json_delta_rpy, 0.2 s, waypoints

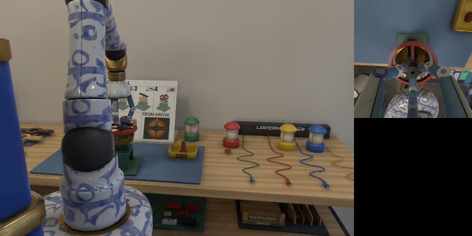R 423 226 187, 1 -1 -100, -11 -99 1, 23, tips 0 -20 146, 17 9 146, -16 9 146. Base. Camera -398 -445 503, 85 45 -28, 47 -88 0

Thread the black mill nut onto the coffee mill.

{"arm": {"position": {"x": 0.3, "y": 0.8, "z": 1.3}, "rotation": {"roll": 0.0, "pitch": -0.1, "yaw": 0.1}, "grip": 0.07, "thumb": {"thumb_x": 0.0, "thumb_y": -1.0, "thumb_z": 0.0}, "index": {"index_x": 1.0, "index_y": 0.0, "index_z": 0.0}, "middle": {"middle_x": -1.0, "middle_y": 0.0, "middle_z": 0.0}}}
